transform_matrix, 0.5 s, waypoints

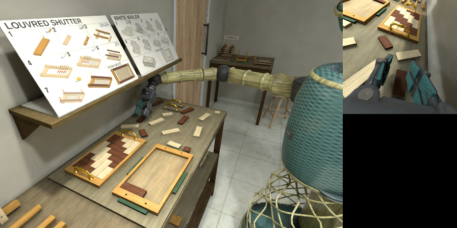R 923 -234 73, 20 72 -67, 96 -27 0, 45. Camera 617 797 634, 11 -87 -47, -99 -13 0
matrix: 0.179 0.963 0.200 0.923 0.640 -0.269 0.719 -0.234 0.747 -0.001 -0.665 0.073; gripper: 0.045

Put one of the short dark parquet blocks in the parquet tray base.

matrix: 0.152 0.974 0.169 0.932 0.650 -0.227 0.725 -0.248 0.745 0.000 -0.667 0.069
